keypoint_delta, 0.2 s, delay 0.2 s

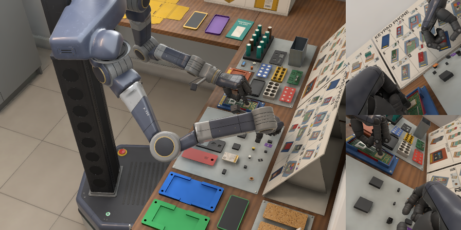R 229 1193 1127, -11 99 8, 51 -1 86, 5, tips 18 32 107, 18 61 108, 6 43 74, -10 40 66, -21 39 60. L 198 1209 1323, 55 76 -33, -66 65 38, 0, tips 21 -44 81, 17 -50 125, 6 -44 74, -10 -40 66, -22 -38 59. Base. Camera 1992, -4 69 72, 100 6 0

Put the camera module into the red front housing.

R501500500499500500499500500t500500500i500500500m500500500r500500499l501500500 L502511499498502502498503502t500500500i500504499m500500500r500500501l500500500 B500500500
